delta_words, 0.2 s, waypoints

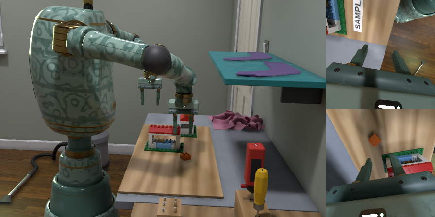R 88 439 1342, 1 100 0, -100 1 4, 46. L -53 420 1719, 0 100 1, -100 0 8, 63. Base. Camera 551, 1 25 97, 100 -2 0

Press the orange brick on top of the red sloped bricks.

R right 6 down 24 near 18 ccw 16 L right 0 B500500500
